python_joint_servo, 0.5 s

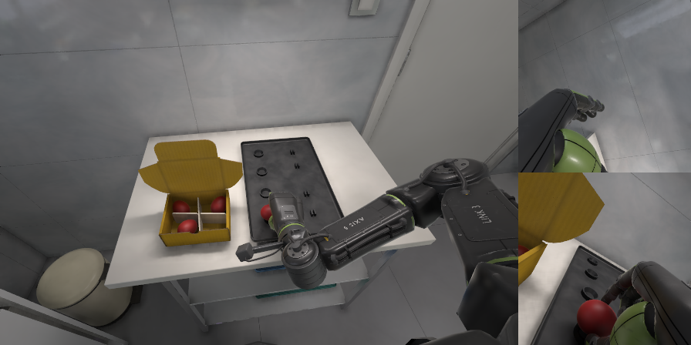R joints 69 40 -114 131 -12 -97 117, 435 -131 862, 51 2 -86, 85 -17 50, 24, tips 15 18 124, 15 70 125, 6 44 66, -10 40 58, -21 40 53. L joints 3 37 86 127 93 -97 93, 272 466 1201, 72 -68 12, -68 -67 31, 96, tips 15 12 123, 21 -106 124, 4 -106 125, -13 -107 122, -28 -104 102. Torso joints 405. Base. Head -13 46. Camera 99 -17 1375, 68 -16 -72, -23 -97 0
right.servo_j([1.205, 0.704, -1.983, 2.289, -0.209, -1.700, 2.034])
right.gripper.move(0.024)
right.move_thumb(0.015, 0.018, 0.124)
right.move_index(0.015, 0.070, 0.125)
right.move_middle(0.006, 0.044, 0.066)
right.move_ring(-0.010, 0.040, 0.058)
right.move_little(-0.021, 0.040, 0.053)
left.servo_j([0.054, 0.645, 1.496, 2.225, 1.624, -1.694, 1.626])
left.gripper.move(0.096)
left.move_thumb(0.015, 0.012, 0.123)
left.move_index(0.021, -0.106, 0.124)
left.move_middle(0.004, -0.106, 0.125)
left.move_ring(-0.013, -0.107, 0.122)
left.move_little(-0.028, -0.104, 0.102)
torso.move(0.405)
base.move(0.000, 0.000, 0.000)
head.move(-0.231, 0.803)

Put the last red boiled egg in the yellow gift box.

right.servo_j([1.419, 0.714, -1.840, 2.394, 0.183, -1.572, 1.784])
right.gripper.move(0.009)
right.move_thumb(0.016, 0.029, 0.122)
right.move_index(0.016, 0.059, 0.123)
right.move_middle(0.006, 0.045, 0.063)
right.move_ring(-0.011, 0.042, 0.057)
right.move_little(-0.021, 0.041, 0.051)
left.servo_j([0.054, 0.644, 1.496, 2.225, 1.624, -1.694, 1.624])
